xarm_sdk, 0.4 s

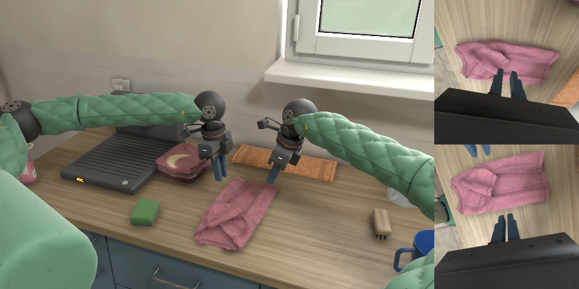R 800 -113 135, 0 31 -95, 100 1 0, 7. L 778 32 123, 0 -15 -99, 99 -12 2, 16. Camera -114 -372 744, 80 37 -47, 41 -91 -2
right.set_servo_cartesian([799.8, -113.3, 134.9, 179.9, -17.9, 90.4])
right.set_gripper_position(51)
left.set_servo_cartesian([777.8, 32.5, 123.1, 179.0, 8.3, 82.9])
left.set_gripper_position(125)

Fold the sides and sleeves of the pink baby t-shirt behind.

right.set_servo_cartesian([835.7, -151.5, 135.8, 180.1, -18.1, 89.9])
right.set_gripper_position(109)
left.set_servo_cartesian([766.4, -0.7, 98.7, 178.0, 5.6, 70.7])
left.set_gripper_position(218)
